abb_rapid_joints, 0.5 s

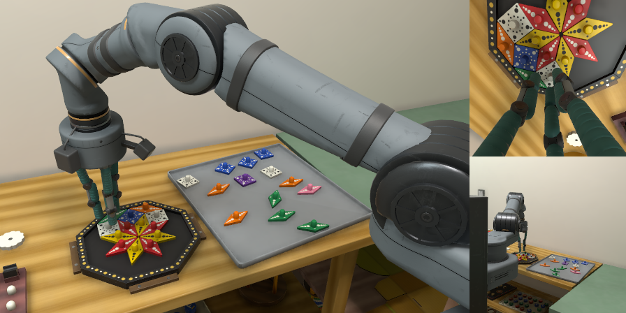R joints -17 -17 66 48 -26 74 -83, 657 316 50, 10 -4 -99, -98 -16 -9, 22. Torso joints 762. Base. Camera -10 365 535, 79 -37 -49, -41 -91 3
MoveAbsJ [-17.2,-16.6,65.7,48.2,-26.1,73.9,-83.3], vmax, fine, tool0;
g_MoveTo 21.9;
Set_torso [762.4];
Set_base [0.0,0.0,0.0];

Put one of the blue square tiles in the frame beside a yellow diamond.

MoveAbsJ [-6.4,-21.1,59.2,58.5,-24.4,66.1,-70.4], vmax, fine, tool0;
